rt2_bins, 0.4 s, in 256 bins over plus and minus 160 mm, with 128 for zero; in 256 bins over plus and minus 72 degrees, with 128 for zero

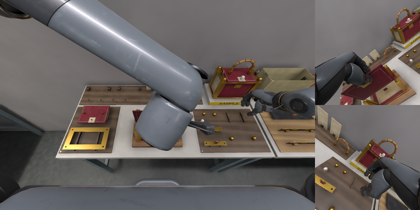R 436 -400 928, 0 0 -100, 100 1 0, 32, tips 17 22 123, 26 71 125, 6 71 124, -13 40 66. L 349 -28 1038, 13 0 -99, -99 2 -13, 0, tips 17 -40 124, 24 -55 125, 6 -56 124, -14 -43 57. Base. Head 0 55. Camera 122 0 1405, 57 0 -82, 0 -100 0

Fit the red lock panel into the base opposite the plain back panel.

0 128 128 128 128 128 128 168 128 128 128 128 128 128 128 128 128 128 128 128 128 128 121 129 128 129 255 128 128 128 128 128 128 128 128 128 128 128 128 128 128 128 128 128
